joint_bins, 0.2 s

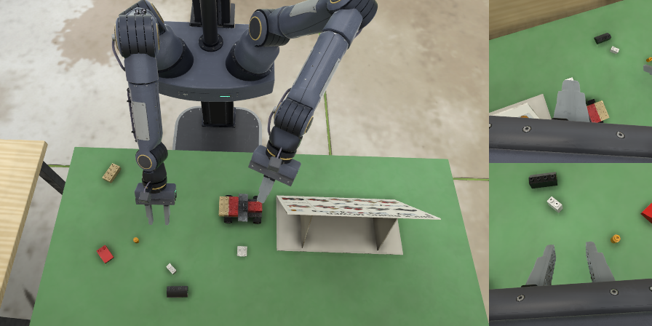R joints -28 60 -30 94 120 0 72, 623 -122 129, 56 1 -83, 1 -100 0, 38. L joints 24 34 42 86 136 -41 4, 623 176 353, 53 -25 -81, -42 -91 0, 0. Torso joints 574. Base. Camera 949 111 1214, -44 2 -90, -2 100 3

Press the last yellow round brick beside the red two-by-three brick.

159 127 141 117 115 130 117 89 128 128 128 128 128 128 128 0 128 128 128 128
